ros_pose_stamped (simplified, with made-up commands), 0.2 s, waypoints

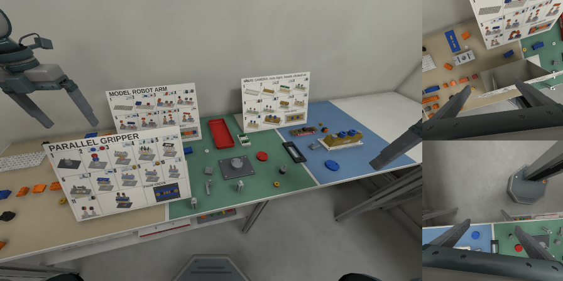R 353 -491 293, 0 1 -100, 0 100 1, 128. L 499 439 310, 0 0 -100, 6 -100 0, 128. Base. Head 0 46. Camera 134 0 607, 69 0 -72, 0 -100 0
right_pose: {position: {x: 0.3534, y: -0.4905, z: 0.2926}, orientation: {x: 0.000, y: -1.000, z: -0.005, w: 0.002}}
right_gripper: {position: 0.1280}
left_pose: {position: {x: 0.4992, y: 0.4388, z: 0.3098}, orientation: {x: -1.000, y: -0.031, z: 0.000, w: 0.001}}
left_gripper: {position: 0.1280}
base: {forward: 0.0000, left: 0.0000, turn_left: 0.000}
head: {pan: 0.000, tilt: 0.801}

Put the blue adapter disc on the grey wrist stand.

right_pose: {position: {x: 0.3671, y: -0.4851, z: 0.2759}, orientation: {x: 0.000, y: -1.000, z: -0.010, w: 0.002}}
left_pose: {position: {x: 0.4992, y: 0.4389, z: 0.3097}, orientation: {x: -1.000, y: -0.031, z: 0.001, w: 0.001}}
